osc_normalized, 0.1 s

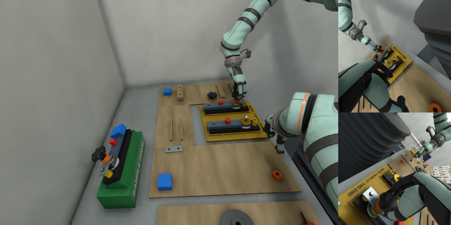R 306 -333 83, -1 0 -100, -7 100 0, 33, tips 11 14 104, 20 59 105, 5 60 105. L 291 -55 98, -1 0 -100, 1 100 0, 30, tips 13 -10 91, 13 -69 91, 5 -36 62. Base. Camera 528 300 501, 8 -79 -60, -99 -2 -11

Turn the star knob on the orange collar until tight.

[0.007, 0.001, -0.001, -0.011, 0.000, -0.311, 0.56, 0.000, 0.000, 0.000, 0.000, 0.000, 0.000, 0.000, 0.000, 0.000, 0.000, 0.000, 0.000, 0.000, 0.000, 0.000, 0.26, 0.000, 0.000, 0.000, 0.000, 0.000, 0.000, 0.000, 0.000, 0.000, 0.000, 0.000, 0.000]
